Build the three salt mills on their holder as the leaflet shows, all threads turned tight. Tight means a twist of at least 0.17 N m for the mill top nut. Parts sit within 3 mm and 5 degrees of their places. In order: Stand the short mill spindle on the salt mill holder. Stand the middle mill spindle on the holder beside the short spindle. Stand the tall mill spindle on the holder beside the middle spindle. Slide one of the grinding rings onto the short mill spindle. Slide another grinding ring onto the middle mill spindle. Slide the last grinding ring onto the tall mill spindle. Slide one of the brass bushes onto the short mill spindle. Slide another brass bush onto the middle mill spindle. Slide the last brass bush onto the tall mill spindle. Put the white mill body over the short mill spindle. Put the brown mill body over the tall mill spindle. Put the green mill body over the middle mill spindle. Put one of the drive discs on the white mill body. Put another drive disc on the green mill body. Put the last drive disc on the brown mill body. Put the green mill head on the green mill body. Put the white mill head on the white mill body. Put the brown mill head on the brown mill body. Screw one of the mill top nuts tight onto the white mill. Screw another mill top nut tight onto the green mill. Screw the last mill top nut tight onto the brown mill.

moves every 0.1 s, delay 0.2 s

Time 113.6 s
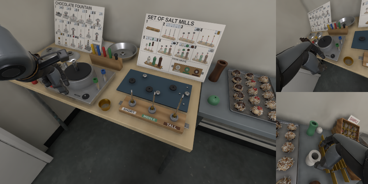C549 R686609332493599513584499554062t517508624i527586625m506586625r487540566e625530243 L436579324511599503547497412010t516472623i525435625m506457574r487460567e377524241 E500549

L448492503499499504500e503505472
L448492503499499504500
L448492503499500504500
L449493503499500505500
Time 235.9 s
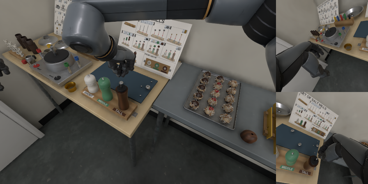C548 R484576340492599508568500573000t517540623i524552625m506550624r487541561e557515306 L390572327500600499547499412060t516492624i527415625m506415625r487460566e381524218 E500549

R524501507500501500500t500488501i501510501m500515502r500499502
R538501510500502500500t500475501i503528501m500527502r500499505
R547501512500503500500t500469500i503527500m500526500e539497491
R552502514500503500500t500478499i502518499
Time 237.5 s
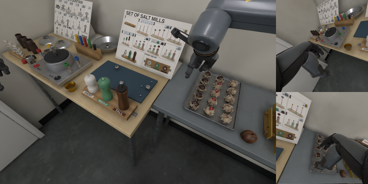C548 R558582350493599508578500563060t517509624i527585625m506585625r487540567e610520278 L390572327500600499547499412060t516492624i527415625m506415625r487460566e381524218 E500549

R546514476500503500500
R546514476500503500500
R545514475500503500500
R544514473
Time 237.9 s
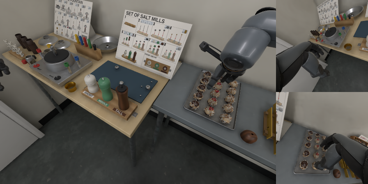C548 R578589340493599509580500560060t517509624i527585625m506585625r487540567e620523259 L390572327500600499547499412060t516492624i527415625m506415625r487460566e381524218 E500549

R542515471499502500500
R537515469499503500500
R533515468e496509452
R529515467500502499500
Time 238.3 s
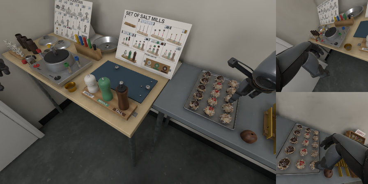C548 R597595328493599509582501557060t517509624i527585625m506585625r487540567e624526237 L390572327500600499547499412060t516492624i527415625m506415625r487460566e380524218 E500549

R526515466
R524515464500501500500
R522515464500501500500
R519519468
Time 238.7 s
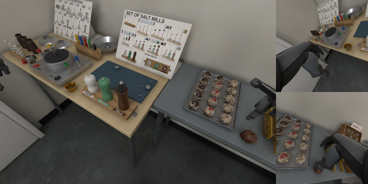C548 R610602314494599509583500555060t517509624i527585625m506585625r487540567e621529217 L390572327500600499547499412060t516492624i527415625m506415625r487460566e380524218 E500549

R516523474e486487485
R508525488e497484506
R500524501
R497515505
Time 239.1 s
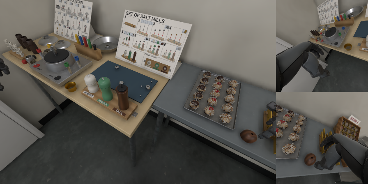C548 R617611302494599509584500554060t517509624i527585625m506585625r487540567e613527203 L390572327500600499547499412060t516492624i527415625m506415625r487460566e381524219 E500549

hold
R500500499500501500500
hold
hold
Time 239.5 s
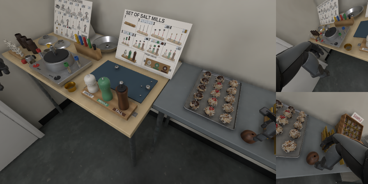C548 R616616302494599509584500554060t517508624i527585625m506585625r487540567e615525208 L390572327500600499547499412060t516492624i527415625m506415625r487460566e380524218 E500549

R495507505
R491514507
R492517506
R496516503
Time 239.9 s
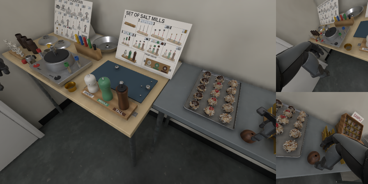C548 R615618304494599509584500554060t517508624i527585625m506585625r487540567e617525210 L390572327500600499547499412060t516492624i527415625m506415625r487460566e381524219 E500549

R498516501
R499514500
R500509500
R500503500
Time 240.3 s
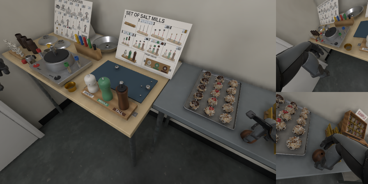C548 R613625305494599509584500554060t517508624i527585625m506585625r487540567e620525218 L390572327500600499547499412060t516492624i527415625m506415625r487460566e381524218 E500549

hold
hold
hold
Rt500504500i500498500m500497500
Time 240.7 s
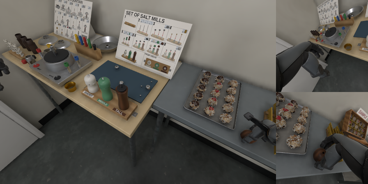C548 R613627305494599509584500554060t517508624i527585625m506585625r487540567e621526220 L390572327500600499547499412060t516492624i527415625m506415625r487460566e381524218 E500549

Rt500507500i500496500m500495500
Rm500495500
Rt500505500i500496500m500494500
Rt500504500i500495500m500494500
Rm500494500
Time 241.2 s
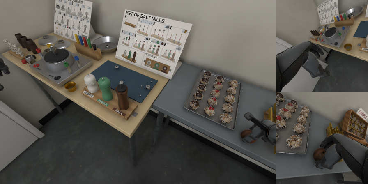C548 R613627305494599509584500554052t517514624i527582625m506581625r487540567e621526220 L390572327500600499547499412060t516492624i527415625m506415625r487460566e381524218 E500549

Rt500499500i500495500m500500499
Rt500503500i500498500m500498499
Rt501510499i500496499m500495498r500500498
Rt501517498i500494499m500492499r500500497
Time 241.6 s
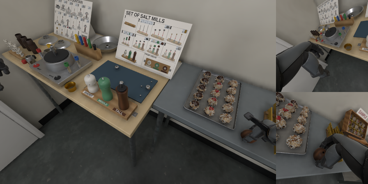C548 R613627305494599509584500554048t517514624i526577625m506578625r487540567e621526220 L390572327500600499547499412060t516492624i527415625m506415625r487460566e381524218 E500549

R500498500t501517497i500493499m500492498
R500489500t501517497i499492499m500491498r500500497
R500479500r500500497e494500482
R501470502r500500497e492501478
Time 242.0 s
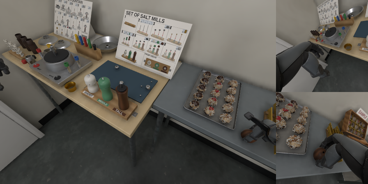C548 R613626305494599509584500554045t517516624i526577625m506577625r487540564e621526219 L390572327500600499547499412060t516492624i527415625m506415625r487460566e380524218 E500549

R501465506r500500497
R496466514
R489470524500499500500r500501497
R481479533500498500500
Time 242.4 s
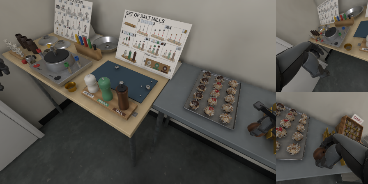C548 R614613307494599509584500554044t517516623i526577625m506577625r487540560e618526212 L390572327500600499547499412060t516492624i527415625m506415625r487460566e381524219 E500549

R474486537
R470488538500498500500r500501498
R467486537
R465485534500498500500
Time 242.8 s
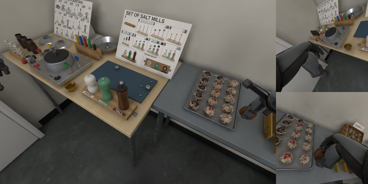C548 R604604320494599509583500556044t517516623i526577625m506577625r487541558e622526223 L390572327500600499547499412060t516492624i527415625m506415625r487460566e380524218 E500549

R462484531500497500500
R459482528501497500500
R457481526501498500500
R456481524500498500500e488494546
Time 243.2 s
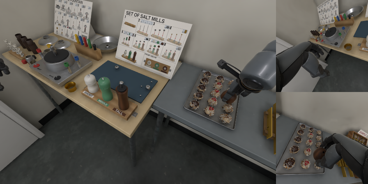C548 R588597335494599508581500559044t517516623i526577625m506577625r486542556e624526245 L390572327500600499547499412060t516492624i527415625m506415625r487460566e381524218 E500549

R455481523500497500500
R455480523501497500500
R454481521500497500500
R453482518500497500500
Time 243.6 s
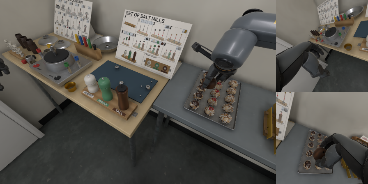C548 R569588345494599509579500561044t517516623i526577625m506577625r486542556e619524265 L390572327500600499548499412060t516492624i527415625m506415625r487460566e381524218 E500549

R452483515500497501500
R451485511501497501500e470492533
R450487506501497500500
R451489500500497500500
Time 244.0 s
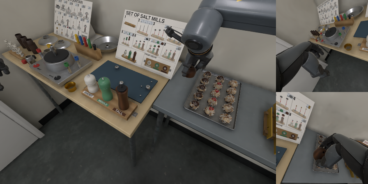C548 R548581352493599508576500565044t517516623i526577625m506577625r486542556e609522282 L390572327500600499547499412060t516492624i527415625m506415625r487460566e380524218 E500549

R451490496
R452492492501498500500
R452494489501497500500
R452495488500497501500
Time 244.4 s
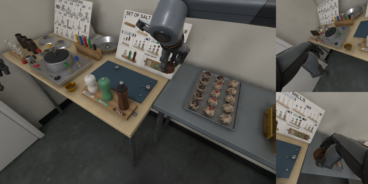C548 R527576352493599508574500567044t517516623i526577625m506577625r486542556e595519294 L390572327500600499547499412060t516492624i527415625m506415625r487460566e381524218 E500549

R452495487500497501500
R453495487500497500500
R453495487500497500500
R453495487e459493507
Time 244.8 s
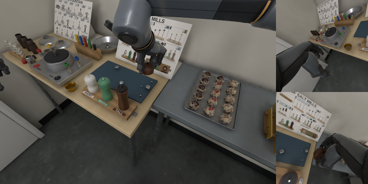C548 R506574347492599508571500571044t517516623i526577625m506577625r486542556e579518302 L390572327500600499547499412060t516492624i527415625m506415625r487460566e381524218 E500549

R456496487500497501500e459486501
R469504491e470490499
R483511495
R494509498
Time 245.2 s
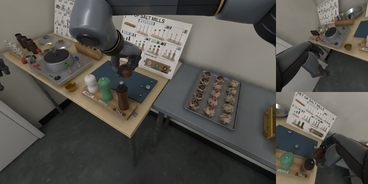C548 R486573341492599508568500573044t517516623i526577625m506577625r486542556e562514305 L390572327500600499547499412060t516492624i527415625m506415625r487460566e381524218 E500549

hold
hold
hold
hold
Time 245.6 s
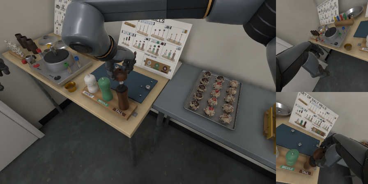C548 R483576340492599508568500573044t517516623i526577625m506577625r486542556e557514305 L390572327500600499547499412060t516492624i527415625m506415625r487460566e380524218 E500549

R500500500
R501504500
R501510498
R500513496
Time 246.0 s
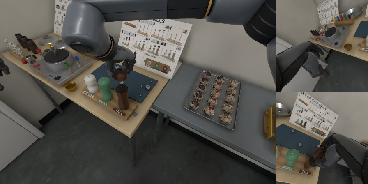C548 R484576340492599508568500573044t517516623i526577625m506577625r486542556e557514306 L390572327500600499547499412060t516492624i527415625m506415625r487460566e381524218 E500549

R499514496500500499500
R500513497
R500511499
R500507500
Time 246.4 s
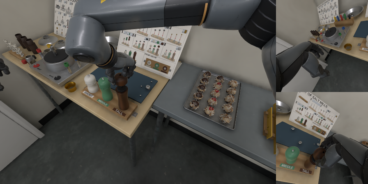C548 R483582339492599508568500573044t517516623i526577625m506577625r486542556e556516306 L390572327500600499547499412060t516492624i527415625m506415625r487460566e381524218 E500549

hold
hold
hold
R500509500
R501517500
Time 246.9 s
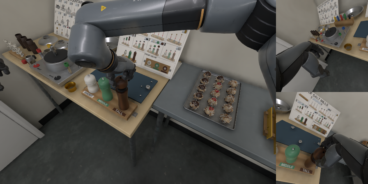C548 R483584339492599508568500573044t517516623i526577625m506577625r486542556e556518307 L390572327500600499547499412060t516492624i527415625m506415625r487460566e381524218 E500549

R501518500
R500514500
R500507499
hold
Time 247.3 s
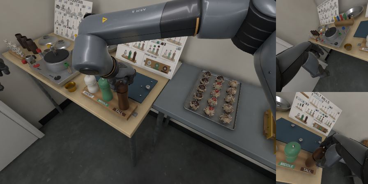C548 R484590339493599508568500573044t517516623i526577625m506577625r486542556e555520308 L390572327500600499547499412060t516492624i527415625m506415625r487460566e381524218 E500549

hold
hold
Rt501512498i500494499m500494499
R500502500t500504500i500498500m500498500
Rt500499500i500501500m500501500
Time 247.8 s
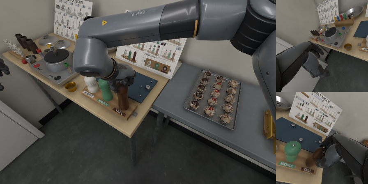C548 R484591339492599508568499573045t517516623i526577625m506577624r486542556e555521308 L390572327500600499547499412060t516492624i527415625m506415625r487460566e381524218 E500549

Rt500499500i500502500m500501500
Rt500499500i500502500m500502500
Rt500498500i500502500m500503500
Rt500494500i500505500m500506500r500499502
Ri501505500m500506500r500499505
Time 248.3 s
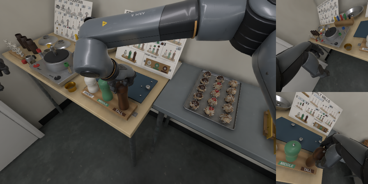C548 R483592339492599508568500573049t516514623i527579625m506578625r486542556e555521308 L390572327500600499547499412060t516492624i527415625m506415625r487460566e381524218 E500549

Rr500498507
Rr500499506
Rr500499505
hold
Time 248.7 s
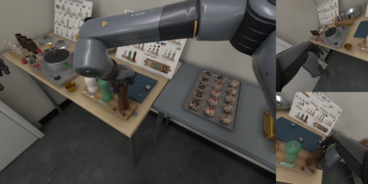C548 R483592339492599508568500573060t516509623i527584625m506585625r487540562e555521308 L390572327500600499547499412060t516492624i527415625m506415625r487460566e381524218 E500549

Rr500500502
R500499500
R500497500
R501488500
R503478500
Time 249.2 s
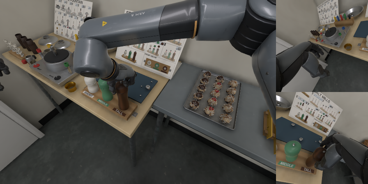C548 R483591339492599508568500573060t516508623i527585625m506585625r487540566e555521308 L390572327500600499547499412060t516492624i527415625m506415625r487460566e381524218 E500549

R513475499500499500500
R525479497
R540486496499498499500
R550493496499497499500
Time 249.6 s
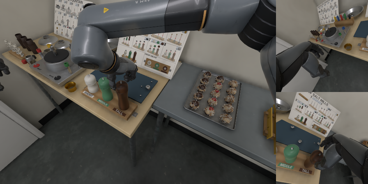C548 R486584339492599508568499574060t516508623i527585625m506585625r487540566e559517307 L390572327500600499547499412060t516492624i527415625m506415625r487460566e381524218 E500549

R554496496499497499500
R554496495499497498500
R553496495499497498500
R553496495499497498500
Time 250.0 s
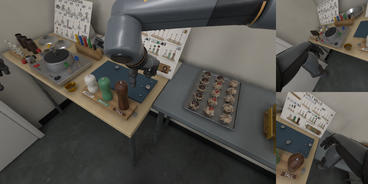C548 R506580337493600507565499576060t516508623i527585625m506585625r487540566e579514301 L390572327500600499547499412060t516492624i527415625m506415625r487460566e380524218 E500549

R554495495499497498500
R554495495499498499500
R554496495499498499500
R554496495499497498500
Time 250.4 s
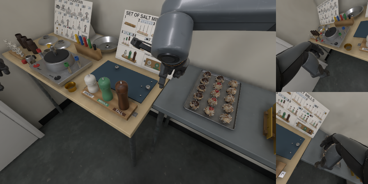C548 R529578335495600506561499579060t516508623i527585625m506585625r487540566e601515287 L390572327500600499547499412060t516492624i527415625m506415625r487460566e381524218 E500549

R553495495499497498500
R553495495499497498500
R554496495499497499500
R554496495499498499500
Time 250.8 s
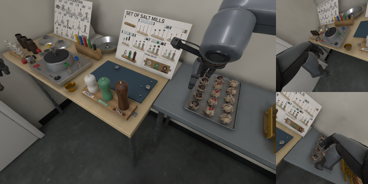C548 R552576333496600504557499582060t516508623i527585625m506585625r487540566e617519265 L390572327500600499547499412060t516492624i527415625m506415625r487460566e380524218 E500549

R554495495499498498500
R553495495499497498500
R553496495499497499500e501512457
R554496495499497499500e499513463
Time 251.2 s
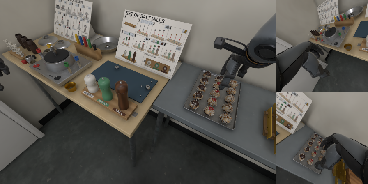C548 R576574331498600503554499584060t516508623i527585625m506585625r487540566e623524241 L390572327500600499547499412060t516492624i527415625m506415625r487460566e380524218 E500549

R554496495499497499500
R552496495499498498500
R544496496500498499500
R533497497500498499500
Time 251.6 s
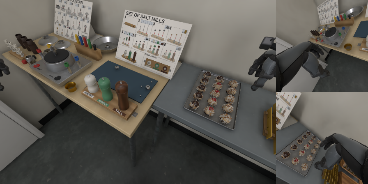C548 R599572329499600501550499587060t516508623i527585625m506585625r487540566e623529225 L390572327500600499547499412060t516492624i527415625m506415625r487460566e381524218 E500549

R518499498
hold
R500500500
hold
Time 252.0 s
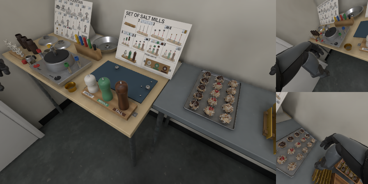C548 R614571328500600501547499588060t516508623i527585625m506585625r487540566e622530219 L390572327500600499547499412060t516492624i527415625m506415625r487460566e380524218 E500549

hold
B500500497
B500500492
B499500485
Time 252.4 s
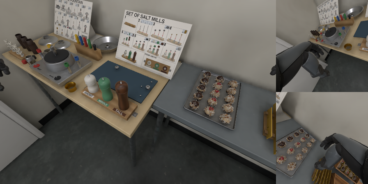C548 R614571328500600501548499588060t516508623i527585625m506585625r487540566e622530218 L390572327500600499547499412060t516492624i527415625m506415625r487460566e381524218 E500549

B499500478
B499500472
R501500499 L501500500 B499500467
L501500501 B499500463
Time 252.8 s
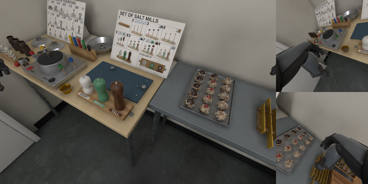C548 R614571328501600501548499588060t516508623i527585625m506585625r487540566e622530220 L390572327500600499547499412060t516492624i527415625m506415625r487460566e381524217 E500549

B499500458
B499500452
B498500447
R501500499 B498500443
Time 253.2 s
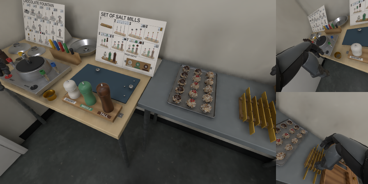C548 R614571327501600501548499588060t516508623i527585625m506585625r487540566e622530220 L390572327500600499547499412060t516492624i527415625m506415625r487460566e381524216 E500549

L501499500 B498500439
B498500435
B498500431
B498500427
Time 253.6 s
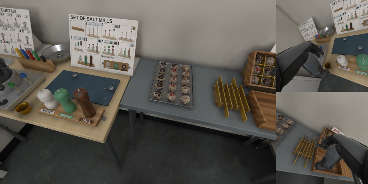C548 R615571327501600501548499588060t516508623i527585625m506585625r487540566e622530221 L390572327500600499547499412060t516492624i527415625m506415625r487460566e380524216 E500549

B498500423
L501500500 B497500421
B497500419
R501499499 B497500417
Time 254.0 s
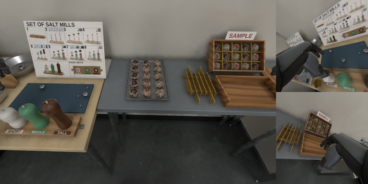C548 R615571327501600501548499588060t516508623i527585625m506585625r487540566e622530222 L390572327500600499547499412060t516492624i527415625m506415625r487460566e380524215 E500549

B498500415
B498500414
B497500414
B497500414
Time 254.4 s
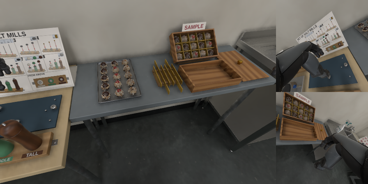C548 R615571327500600501548499588060t516508623i527585625m506585625r487540566e622530222 L390572327500600499547499412060t516492624i527415625m506415625r487460566e380524215 E500549

B497500414
B497500414
B497500415
B497500417
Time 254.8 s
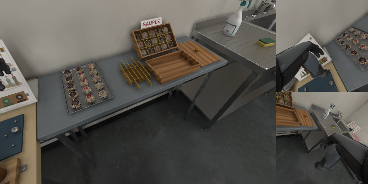C548 R615571327500600501548499588060t516508623i527585625m506585625r487540566e621530222 L390572327500600499547499412060t516492624i527415625m506415625r487460566e380524215 E500549

B498500419
B498500421
B497500423
B497500427
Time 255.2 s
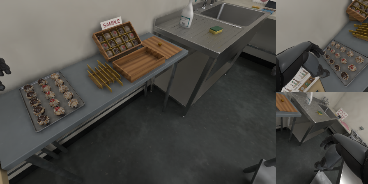C548 R615571327500600501548499588060t516508623i527585625m506585625r487540566e621530222 L390572327500600499547499412060t516492624i527415625m506415625r487460566e380524216 E500549

B498500430
R499500500 B498500434
B498500438
L499500500 B498500443
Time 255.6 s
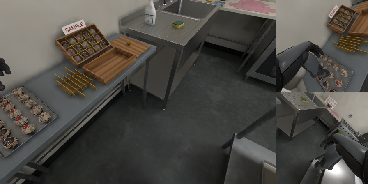C548 R615571327500600501548499588060t516508623i527585625m506585625r487540566e621530221 L390572327500600499547499412060t516492624i527415625m506415625r487460566e380524216 E500549

L499500499 B498500448
B498500453
B499500458
R499500501 B499500463
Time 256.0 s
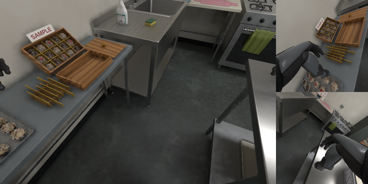C548 R615571327500600501548499588060t516508623i527585625m506585625r487540566e621530220 L390572327500600499547499412060t516492624i527415625m506415625r487460566e380524217 E500549

B499500469
L499500500 B499500475
B499500480
B499500485
